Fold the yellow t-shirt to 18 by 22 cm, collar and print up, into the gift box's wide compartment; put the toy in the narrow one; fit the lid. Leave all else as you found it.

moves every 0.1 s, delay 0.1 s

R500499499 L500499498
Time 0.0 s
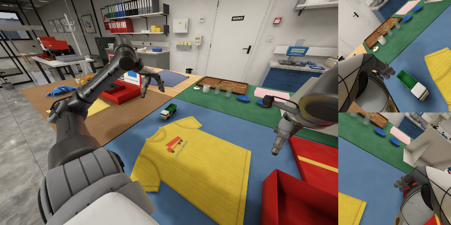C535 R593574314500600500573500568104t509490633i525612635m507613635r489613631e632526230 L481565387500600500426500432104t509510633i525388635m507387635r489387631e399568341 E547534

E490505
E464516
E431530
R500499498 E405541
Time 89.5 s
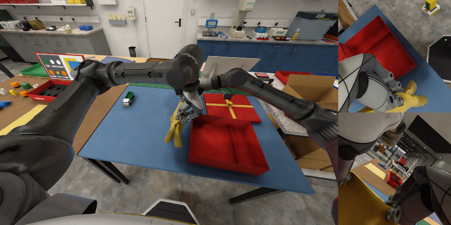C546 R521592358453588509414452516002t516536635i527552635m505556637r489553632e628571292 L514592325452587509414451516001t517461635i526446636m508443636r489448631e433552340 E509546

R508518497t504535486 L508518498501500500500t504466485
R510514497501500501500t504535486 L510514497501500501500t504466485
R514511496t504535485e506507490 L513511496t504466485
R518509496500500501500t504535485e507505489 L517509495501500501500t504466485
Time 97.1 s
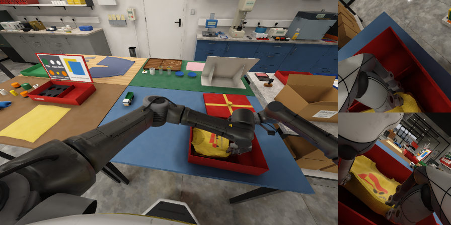C546 R588642346469595506407468517002t516536635i527552635m505555637r489552632e645585259 L582642313469595506407468517001t517461635i527446636m508442636r489448631e487579325 E509546

R499498499t504535485 Lt504467485
Rt503529489i495490495m501492495r499502500 Lt503473489i495513494m498507496r500497501
Rt501512495i499502499m502504498r499511501 Lt501490496i499497500m499497498r500489501
Rt500498499i500513501m501511500r500515500 L499498499t499505499i499487500m499489499r500485500
R499498499t499493499i500515499m500512499 Lt498510499i500486499m500488499
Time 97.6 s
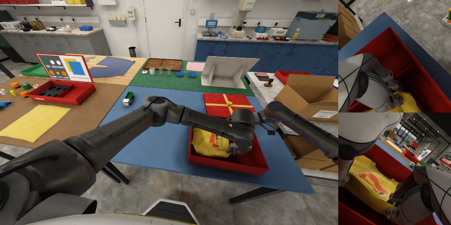C546 R588642346469595506407468517005t516538634i526558636m507559636r488559632e645585259 L582642313469595506407468517002t517459634i526441637m507439635r489441632e487579325 E509546

Rt499491500i498514499m500512499r500508499 L499498499t498513500i499486498m500490500r500492499
R499497499t499495500i499507499m500506499r500505499 L500498499500500499500t499507500i499494499m500496500r500495500
R500497499i500501500m500502500 L501497499t500502500i500499500
R502496498t500501500r500502500 L501496499e504491501
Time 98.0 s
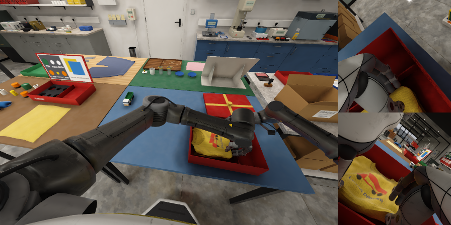C546 R588642346469595506407469517026t515530634i525572635m506572635r489570631e645585259 L582642313469595506407469517026t515470634i525428635m507428635r489430631e487579325 E509546

R504495498 L503495498t500499500m500501500r500499500e507486501
R505494498 L505494498e510488499
R506493498 L506493498e510486499
R507491498 L507491497e512486498
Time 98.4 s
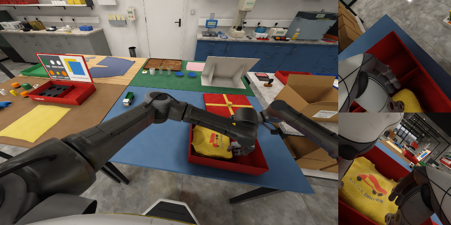C546 R590640346469595506407468517024t515531634i525571635m506571635r489571631e646584258 L584640313469595506407469517024t515470634i525429635m507429635r489429631e489574326 E509546

R508489497 L508488497e512482498
R509487497 L509487497e512478498
R506490497 L506491498e511485497
R502496499499500500500
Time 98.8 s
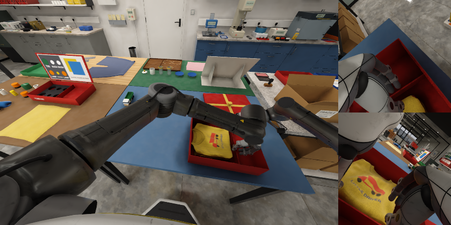C546 R595635345469595506407468517024t515531634i525571635m506571635r489571631e647581256 L589635312469595506407469517024t515470634i525429635m507429635r489429631e494565325 E509546

hold
hold
R499495499500500499500t500498500i500502500m500502500r500502500 L499493499500500499500t500502500i500498500m500497500r500498500e500493501
R500491498t499494500i500505500m500505500r500505500 L499487498500500498500t499506500i500494500m500494500r500494500e499487503
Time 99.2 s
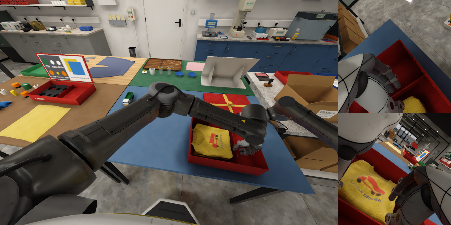C546 R595635345469595505407469518024t515531634i525571635m506571635r489571631e647581257 L589635312470595506406469517024t515470634i525429635m507429635r489429631e494565325 E509546

R500488498500500498500t499491500i500508500m500508500r500508500 L499483498499500497500t499509500i500491500m500491500r500491500e498483504
R499487499500500497500t498490500i500510500m500510500r500510500 L499480499499500496500t498510500i500490500m500490500r500489500e494484505
R499485499500500496500t498490500i500511500m500511500r500511500 L498477500499500495500t498511500i500489500m500489500r500489500
R500483499500500496500t498489500i500511500m500511500r500511500 L497475500498500494500t498511500i500489500m500489500r500489500
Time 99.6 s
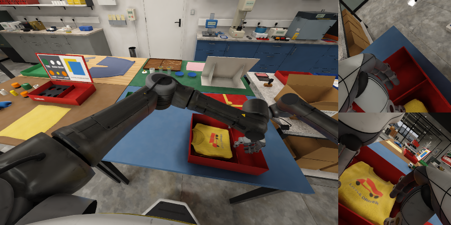C546 R595630345473596505405473518047t513519634i525583635m506583635r488583631e649576256 L589626312476597505405475518048t513481634i525417635m507417635r489416631e491556328 E509546

R501482499499500496500t499491500i500508500m500508500r500509500 L496472500498500493500t498511500i500489500m500489500r500489500
R501481499499500496500i500505500r500505500 L492470503498500493500t498510500i500491500m500491500r500491500
R502481499499501496500 L484469507498500492500t499506500m500494500r500494500
R502481500499502496500 L477468509498500492500
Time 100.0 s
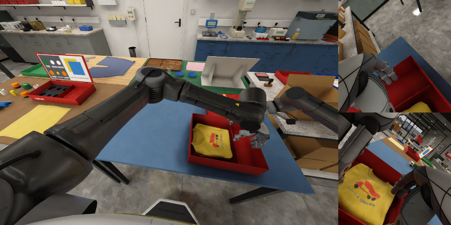C546 R596623345479598504404478518063t512511634i525591635m506590635r488591631e650572257 L587615313485599503403485518071t511493634i525405635m507405635r489405631e485554332 E509546

R503482501499504496500 L472471512498500492500
R506483503499506496500 L469477514498500492500e459505512
R508483506499507496500 L469485514499500494500e462509509
R509484507499507496500 L470492514499499496500e467507506
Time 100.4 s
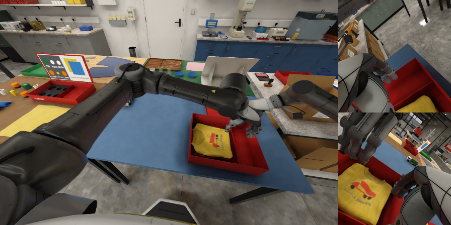C546 R599615346485599504405484526064t512511634i525591635m506591635r488591631e651567256 L576604319498600501402498518074t511494634i525404635m507404635r489403631e467553338 E509546

R510485509499506497500 L472496514499498498500e469501505
R510486511499506497500e498492508 L473498513e472501504
R510487512499507496500 L472498514500498500500e473501502
R510487513499507496500 L471496515500498500500
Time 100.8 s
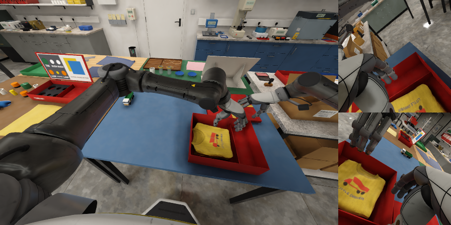C546 R605609351490599503407490535064t512511634i525591635m506591635r488592631e651562257 L564602325501600500401501516074t511494634i525404635m507404635r489403631e452555340 E509546

R508491512499506496500 L470498514499498500500
R508491513499506497500 L470498515500498500500
R507492514500507498500 L470498516500498500500
R507493514500507498500 L470498517500498500500
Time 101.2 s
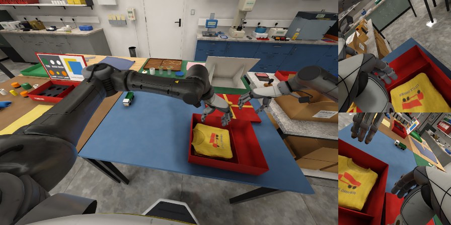C546 R609606357495600502411495544064t512511634i525591635m506591635r488592631e650559261 L551602332502600500401502513074t511494634i525404635m507404635r489403631e439554340 E509546

R507494514500507498500 L469498517500497500500
R507494515500507499500 L468498517
R507493516500507499500 L467499518500498500500
R508494517500507499500 L467499518499498499500
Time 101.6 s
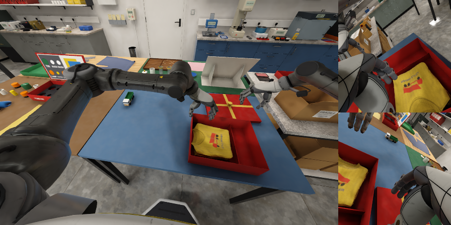C546 R613603364497600501416496554064t512511634i525591635m506591635r488592631e649559265 L538601340503600500400503510074t511494634i525404635m507404635r489403631e426554338 E509546

R508495518500507499500 L466498519499498499500
R508496519500507498500 L466499520500498500500e472496491
R507496519500507498500 L467499519500498500500e474493491
R507496518500507499500 L467499518500498500500e477496491
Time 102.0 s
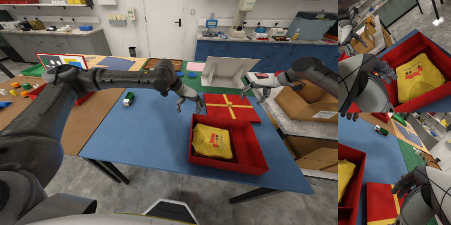C546 R618602374499600501423499564064t512511634i525591635m506591635r488592631e645559272 L522601350505600500400505506074t511494634i525404635m507404635r489403631e409552333 E509546

R506497516500506499500 L470499517500498500500
R506497515500505499500 L473498516500498500500
R504498513500504499500 L477499513
R504498511500504499500 L480499511500499500500
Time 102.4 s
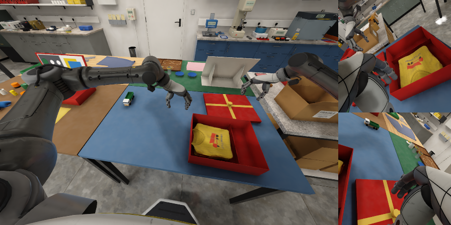C546 R621601380499600500428500569064t512511634i525591635m506591635r488592631e643559277 L511601356505600500400505504074t511494634i525404635m507404635r489403631e402552330 E509546

R503498509501503499500 L483499509
R502498506501502499500 L487499506500499500500
R501499502 L493499503
R499499500
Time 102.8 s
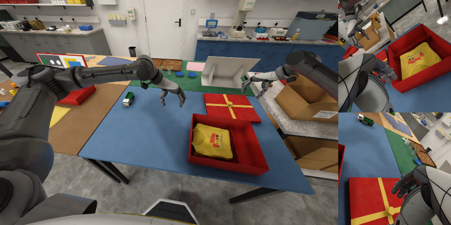C546 R622601384500600500431500572064t512511634i525591635m506591635r488592631e641558280 L505601360505600500400505502074t511494634i525404635m507404635r489403631e397552327 E509546

hold
R499499499500501500500
hold
hold
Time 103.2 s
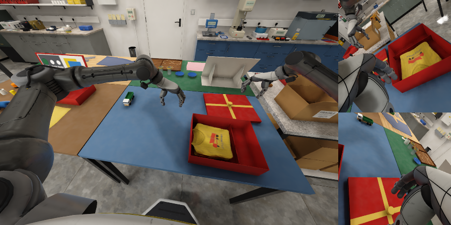C546 R622601384500600500431500573064t512511634i525591635m506591635r488592631e640558281 L505601360505600500400505502074t511494634i525404635m507404635r489403631e397552327 E509546

hold
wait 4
L507500501500501500500t501496500i500504500m500504500r500503500
L516500503500502500500t501493500i500508500m500507500r500507500
L526501505500503501500t502490500i500511500m500510500r500510500
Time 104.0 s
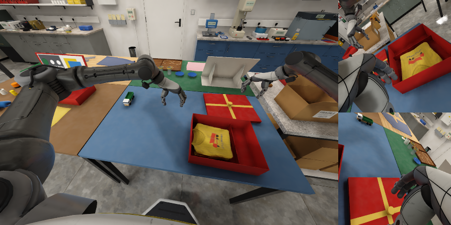C546 R622601384500600500431500573064t512511634i525591635m506591635r488592631e641558281 L508601361505600500400505503070t512492634i525406635m507406635r489405631e399552328 E509546

L533503506501504501500t502489500i500511500m500510500r500511500
L536506506501505501500t502489500i500511500m500511500r500510500e540503516
L537507504501505502500t502490500i500505500m500510500r500510500
L536508502501505502500t500498500i500505500m500505500r500505500
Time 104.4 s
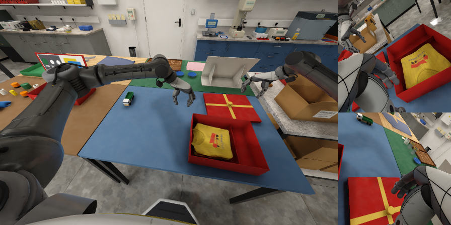C546 R622601384500600500431500573064t512511634i525591635m506591635r488592631e640558280 L522603364503600499401503510043t514479634i525421635m507419635r489418632e412553334 E509546

L535510500501505501500t500498500m500503500r500504500
L534511497501504500500i499501500m499500500
L532512495501503500500t500492499i499503500m500502500
L531514493501502500500t500499500i500501500m500501500
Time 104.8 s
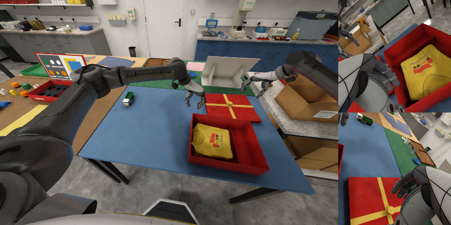C546 R622601384500600500431500573064t512511634i525591635m506591635r488592631e640558280 L538608364500600499401501517037t514476634i525423635m506423635r489423632e429556339 E509546

L530517492501501500500t500497500i500502500e533510502
L528520492t500502500i500499500e528509500
L525520492t500501500
L518517493
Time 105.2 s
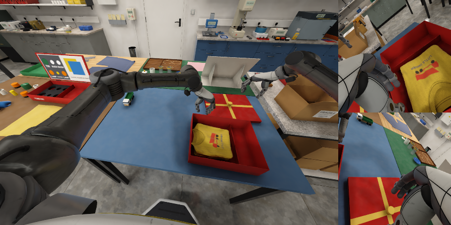C546 R622601384500600500431500573064t512511634i525591635m506591635r488592631e640558280 L552618361500600500402500519034t515474634i525424635m506424635r489423631e445561340 E509546

L512512494
L505505496
L501501498
L499499499
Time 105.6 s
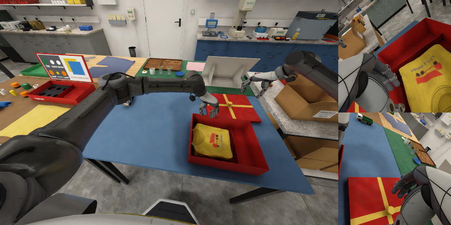C546 R622601384500600500431500573064t512511634i525591635m506591635r488592631e640558280 L556621359500600500402500518034t515474634i525424635m506424635r489423631e448563339 E509546

hold
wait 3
Lt499504501i500495501m500504498r500501499
Lt497515503i497483503m499518486r499514493
Lt496525501i496473501m499528465r499529475
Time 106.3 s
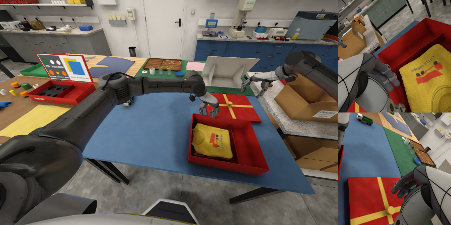C546 R622601384500600500431500573064t512511634i525591635m506591635r488592631e640558280 L556621359500600500402500518037t514477634i524421636m506427633r489425631e448563339 E509546

Lt496526499i494475499m500521459r501531453
Lt497522497i494481496m501509467r499518455
Lm501501481r501504472
Lm501502492r501500490
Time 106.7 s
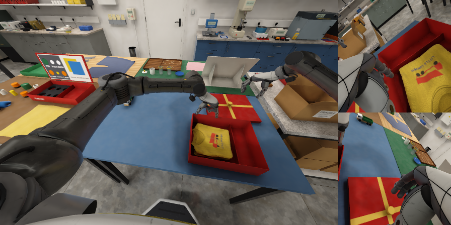C546 R622601384500600500431500573064t512511634i525591635m506591635r488592631e640558280 L556621359500600500402500518069t509507634i517390635m506453588r488458581e448563339 E509546

Lm500500495r501500494
Lr501499495
Lt501496501i500505501
L499501499502500500500t501493501i500509501r500499499
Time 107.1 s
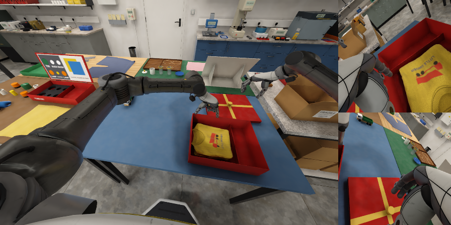C546 R622601384500600500431500573064t512511634i525591635m506591635r488592631e640558280 L556621360500600500402500518072t509509633i516389635m506453581r490457572e448563339 E509546

L499504499504500499500t502490501i500511501
L499508499507500498500t502490500i500510500
L499511499509500498500t502490500i500510500
L499512499509500499500t502490500i500510500
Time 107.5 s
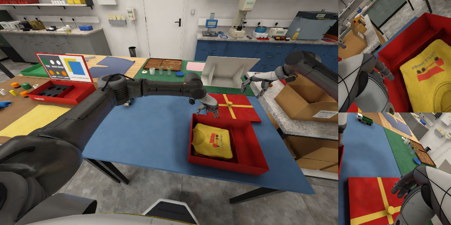C546 R622601384500600500431500573064t512511634i525591635m506591635r488592631e640558280 L556624360502600508402500518055t511498634i516402635m506453581r489457572e447564339 E509546

L499511499509500498500t502489500i500511500
L499511499509500498500t502489500i500511500
L499511500510500498500t502490500i500511500
L499510500508500498500t502491500i500510500
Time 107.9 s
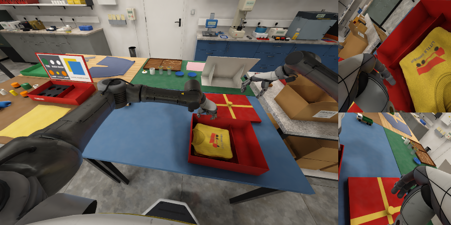C546 R622601384500600500431500573064t512511634i525591635m506591635r488592631e640558280 L557629361504598521402500518034t513485634i516416635m506453580r489457572e445568338 E509546

L499507499506500498500t501492500i500505500
L499505498504500499500t501493500i500505500
Lt499503500i500502500
L499499499t500494499i501512498m500500498r500500498
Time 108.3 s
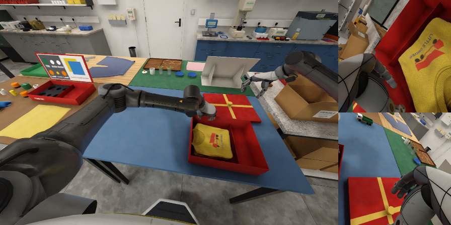C546 R622601384500600500431500573064t512511634i525591635m506591635r488592631e640558280 L557632361505596529402500518021t514475634i517423636m506453580r489457572e444573337 E509546

Lt500499500i500502500m501500500r500500499
Lt500496500i499501500r500500501
Lt500498500i500501500m500500501r500500501
Lt501488498i501512497m499500498r500500498
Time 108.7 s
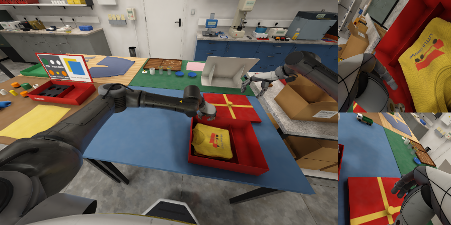C546 R622601384500600500431500573064t512511634i525591635m506591635r488592631e640558280 L557632361505596529402500518018t515474634i516427635m507453580r489457571e444573337 E509546

Lt500499500i500499500m499500500r499500500
Lr500500501
Lt499505501
hold
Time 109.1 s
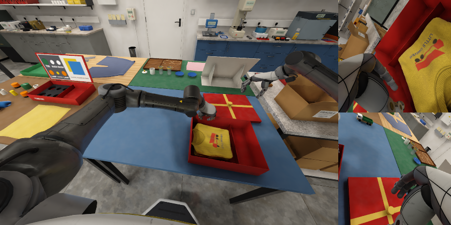C546 R622601384500600500431500573064t512511634i525591635m506591635r488592631e640558280 L557632361505596529402500518015t515472634i517428635m506453580r489457572e444573337 E509546

hold
L499504499
L498509499
L498514499
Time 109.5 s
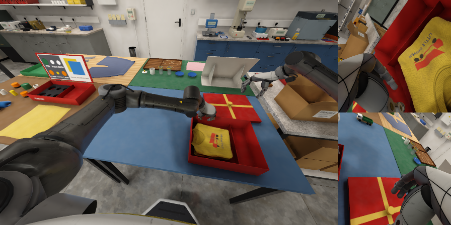C546 R622601384500600500431500573064t512511634i525591635m506591635r488592631e640558281 L557634361505596529402500518016t515472634i517427635m506453580r489457572e444573337 E509546

L499517499
L499518499
L499519499
L498519499
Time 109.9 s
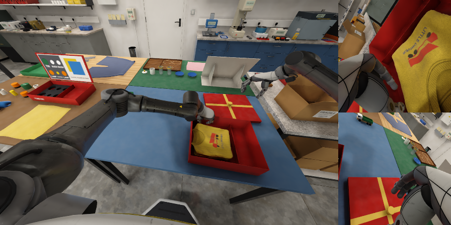C546 R622601384500600500431500573064t512511634i525591635m506591635r488592631e640558280 L557642361505596529402500518016t515472634i517427635m506453580r489457572e445578336 E509546

L498518499
L499515499
L499511499
L499505499
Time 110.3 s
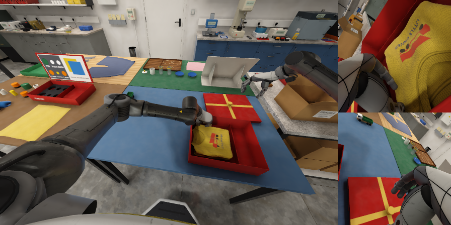C546 R622601384500600500431500573064t512511634i525591635m506591635r488592631e640558280 L557649362505596529402500518016t515472634i517427635m506453580r489457572e445583334 E509546

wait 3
L498500499
L498501499i499499501
L499501499
L499502499
Lt500500501
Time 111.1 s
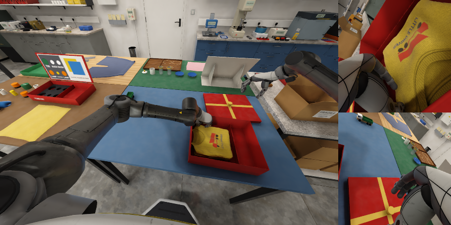C546 R622601384500600500431500573064t512511634i525591635m506591635r488592631e640558281 L557650362506595529402500518016t515472634i516427636m506453580r489457572e446584334 E509546

hold
hold
Li500500499
hold
Lt500501500
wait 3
L499501499t501496500i500502501
L501501499t501494500i500503501
L502502499i500504500
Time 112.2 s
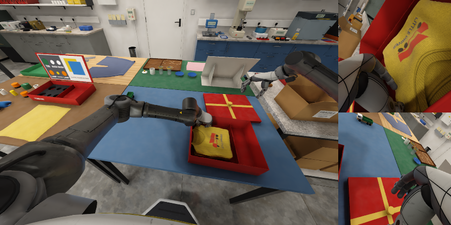C546 R622601384500600500431500573064t512511634i525591635m506591635r488592631e640558281 L557650362505595529402500518014t515470635i516428636m506453580r489457572e446584334 E509546

L502501499t501494500i500507500
L502501498t501493500
L502502498i500506500
L502502498t501492499i501507499
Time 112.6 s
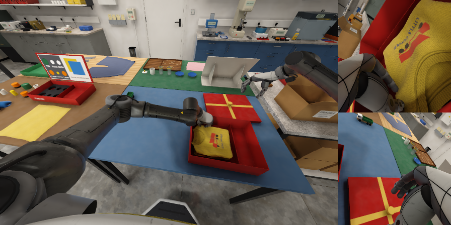C546 R622601384500600500431500573064t512511634i525591635m506591635r488592631e640558281 L558650362505595529402500518008t515467635i516433636m506453580r489457572e447584334 E509546

L502501498t501497499i501507500
L502501498i501507500
L503502498i501507500
L502501498i501508498
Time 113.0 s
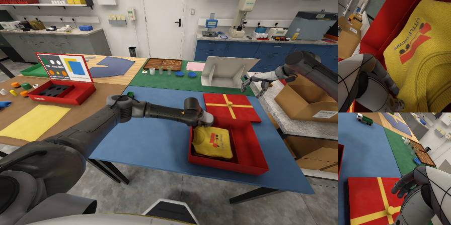C546 R622601384500600500431500573064t512511634i525591635m506591635r488592631e640558281 L559650361505595529402500518005t515467635i517440637m506453580r489457572e448584334 E509546

Li501508498
Lt502484496i502511496m500500499r500500498
Lt504472491i504520491m501500497r500500497
Lt505464486i506528485r500500497
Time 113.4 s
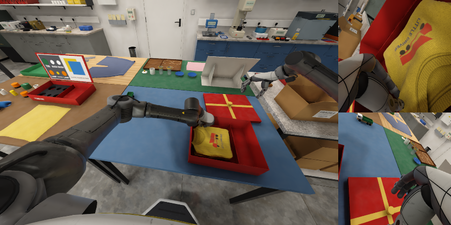C546 R622601384500600500431500573064t512511634i525591635m506591635r488592631e640558281 L559650361505595529402500518000t516465635i519448634m506453579r489456571e448584334 E509546

Lt504466486m500500497r500500497
Lt504466486i506527485m500500497r500500497
Lt504465486m500500497r500500497
Lt504465486i506528484m500500497r500500497
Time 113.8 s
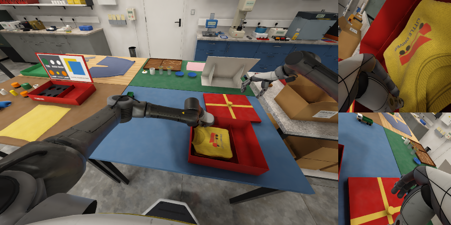C546 R622601384500600500431500573064t512511634i525591635m506591635r488592631e640558281 L559650361505595529402500518000t516464635i519449634m507453575r489456567e448584334 E509546

Lt504465486m500500497r500499497
Lt504465486m500500497r500499497
L499500498t504465486m500500497r500499497
L498497498t504465486m500500497
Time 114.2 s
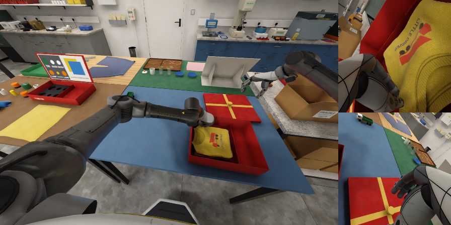C546 R622601384500600500431500573064t512511634i525591635m506591635r488592631e640558281 L559650361505595529402500518000t516463635i519448635m507453571r489455562e448584334 E509546

L498494498t504465486m500499497r500499498
L497491497t504465485
L496490497499501500500t504466485r500498499
L496490496498501500500t504466485
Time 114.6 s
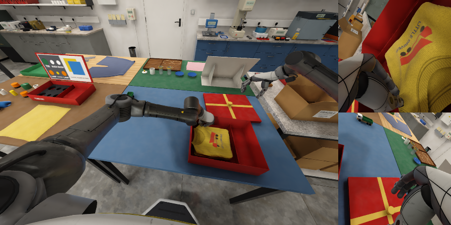C546 R622601384500600500431500573064t512511634i525591635m506591635r488592631e640558280 L558647360505596528402500519000t516463635i519448635m507452568r489454560e447583334 E509546

L496491496497500500500t504466485
L496492497496500501500t504466485
L496493496496500501500t504466485
L497494495496500501500t504466485
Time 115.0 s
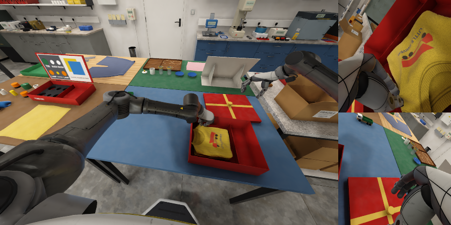C546 R622601384500600500431500573064t512511634i525591635m506591635r488592631e640558280 L557644359505597524402500519000t516463635i519448635m507452568r489453560e446580335 E509546

L497495496496500501500t504466485
L497496496t504466485
L498497497498500500500t504466485
Lt504466485
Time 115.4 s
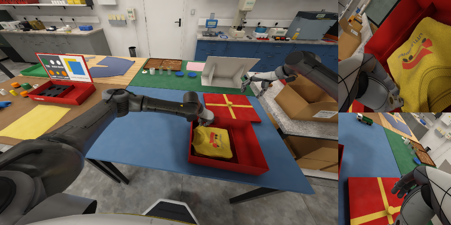C546 R622601384500600500431500573064t512511634i525591635m506591635r488592631e640558280 L556643357504598520402500519000t516463635i519448635m507452568r489453560e445578336 E509546

Lt504466485
Lt504466485
Lt504466485
Lt504466485
Lt504466485
L498498498t504466485
L499496497499500500500t504466485
L499493495496500501500t504466485
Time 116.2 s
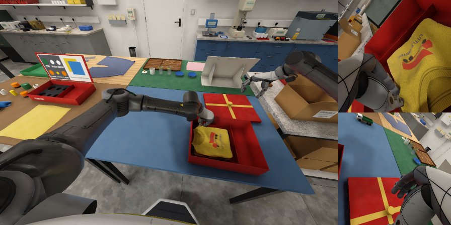C546 R622601384500600500431500573064t512511634i525591635m506591635r488592631e640558280 L556642357504598519402500519000t516463635i519448635m507452568r489453560e445577336 E509546

L500490494495500501500t504466485
L500488493494500501500t504466485
L500487492493500501500t504466485
L500488491492499502500t504466485
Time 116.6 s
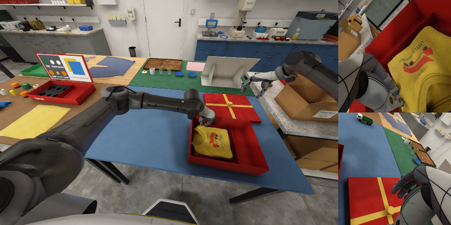C546 R622601384500600500431500573064t512511634i525591635m506591635r488592631e640558280 L557639355503599512402500519000t516463635i519448635m507452568r489453560e446575337 E509546

L501489490492499502500t504466485
L501490490492500501500t504466485
L502492490492500501500t504466485
L502493490492500502500t504466485
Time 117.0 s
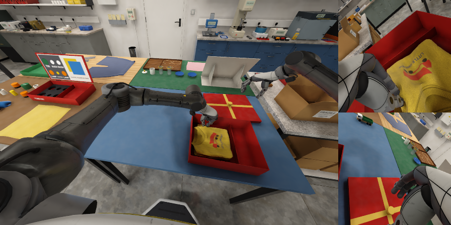C546 R622601384500600500431500573064t512511634i525591635m506591635r488592631e640558280 L557635351500600500402500518000t516463635i519448635m507452568r489453560e448572338 E509546

L502493489493500502500t504466485
L502494489493500501500t504466485
L502494489492500501500t504466485
L502495489492500501500t504466485
